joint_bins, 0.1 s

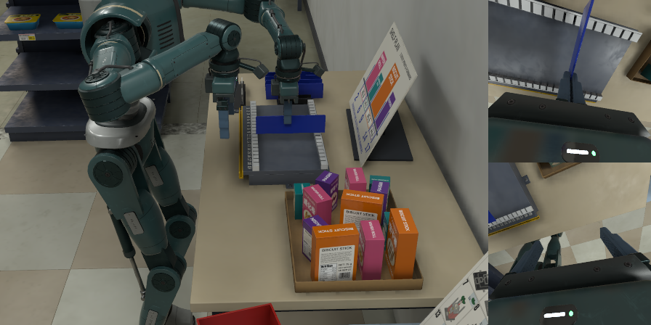R joints 100 84 -86 131 -80 99 -132, 315 -329 1112, 0 0 -100, 0 -100 0, 110. L joints 82 3 -91 78 82 -87 81, 449 -59 984, -1 1 -100, 9 -100 -1, 2. Torso joints 483. Base. Camera 477 -1659 1797, -8 86 -51, 100 8 -3

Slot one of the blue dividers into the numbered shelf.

128 128 128 128 128 128 128 255 127 114 128 112 127 128 126 0 128 128 128 128
